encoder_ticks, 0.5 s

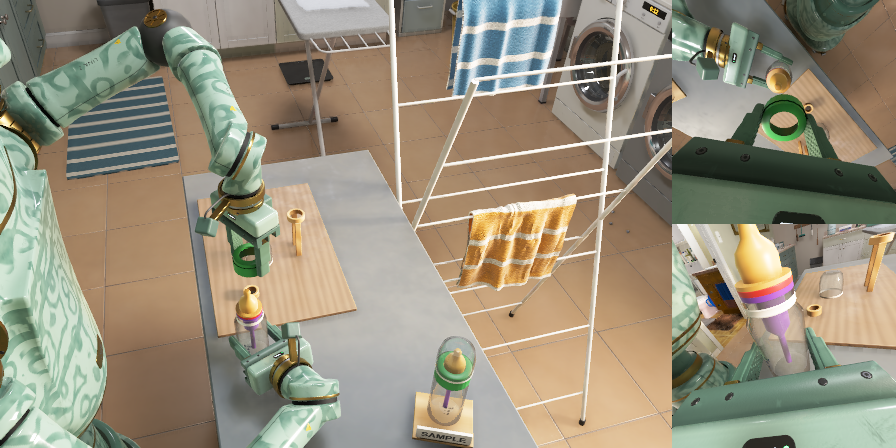R joints 45 26 -62 77 -76 78 -117, 400 10 47, -34 91 -22, 94 35 0, 56. L joints 119 16 -108 104 135 -90 138, 415 32 214, 1 1 -100, -51 86 1, 55. Torso joints 358. Base. Camera 348 -694 899, 22 73 -65, 96 -27 1
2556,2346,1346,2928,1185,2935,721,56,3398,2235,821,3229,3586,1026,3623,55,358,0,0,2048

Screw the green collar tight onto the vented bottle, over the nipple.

2556,2346,1346,2926,1185,2934,722,47,3397,2175,797,3224,3563,1089,3749,45,358,0,0,2048
